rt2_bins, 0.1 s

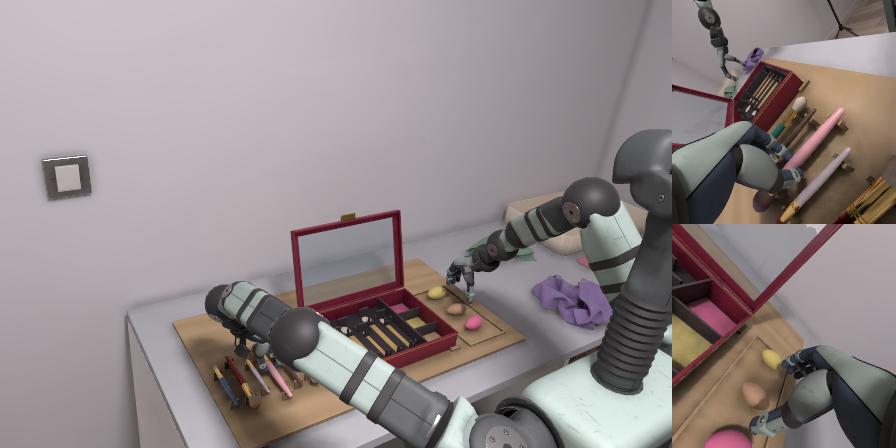R 567 -241 929, -1 0 -100, 98 -18 0, 72, tips 13 -3 105, 18 81 105, 3 81 105, -10 83 102. L 580 268 877, 0 0 -100, 2 100 0, 6, tips 13 -26 105, 13 -51 106, 5 -37 62, -8 -34 56. Base. Camera -226 695 1670, 74 -51 -45, -53 -84 8

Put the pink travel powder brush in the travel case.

0 128 128 128 128 128 128 27 128 128 128 128 128 128 128 128 128 128 128 128 128 128 128 128 128 128 255 128 128 128 128 128 128 128 128 128 128 128 128 128 128 128
